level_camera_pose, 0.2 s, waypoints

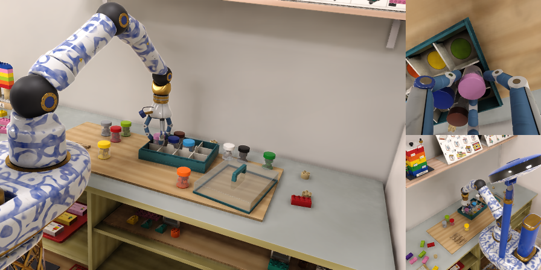R -122 557 1356, 0 100 -2, -32 2 95, 47, tips 0 -34 146, 26 14 145, -28 15 145. Base. Camera 625, 3 36 93, 100 -10 0
R470639589500600498468502595047t500500500i500500500m500500500 B500500500

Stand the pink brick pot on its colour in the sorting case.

R470635589500600498468502595050i504503501
